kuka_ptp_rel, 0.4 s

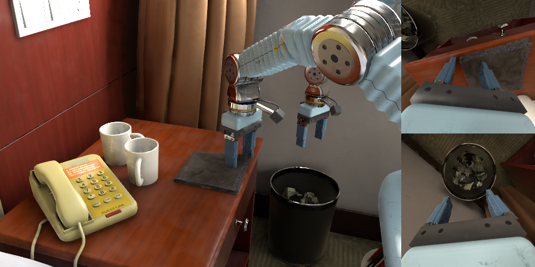R joints 29 27 -13 115 -22 28 15, 381 -472 440, 0 -1 -100, 58 82 -1, 80. L joints -32 61 5 71 -24 62 24, 534 -126 531, 0 0 -100, 43 91 0, 56. Torso joints 250. Camera 364 702 1007, 28 -85 -44, -95 -32 1

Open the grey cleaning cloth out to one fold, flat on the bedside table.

L: PTP_REL {A1 0.00, A2 -0.05, A3 -0.04, A4 -0.04, A5 0.00, A6 0.20, A7 -0.05}
L: GRIP(1.1)
